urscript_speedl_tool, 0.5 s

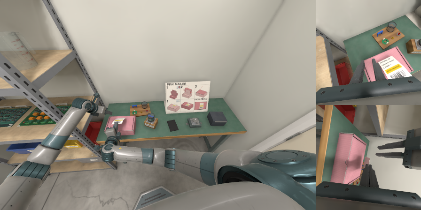R -303 657 436, -20 35 92, -8 -94 34, 0. L -389 645 531, 11 86 49, 98 0 -22, 29. Base. Head -18 46. Camera 1635, 0 72 69, 100 0 0

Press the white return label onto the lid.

speedl(in_tool([0.003, -0.049, 0.033, 0.00, -0.03, 0.03]), a=5) # right
rq_move(255) # right
speedl(in_tool([0.005, 0.076, 0.060, -0.02, 0.00, 0.03]), a=5) # left
rq_move(196) # left
set_base([0.000, 0.000, 0.000])
set_head([0.00, 0.00])
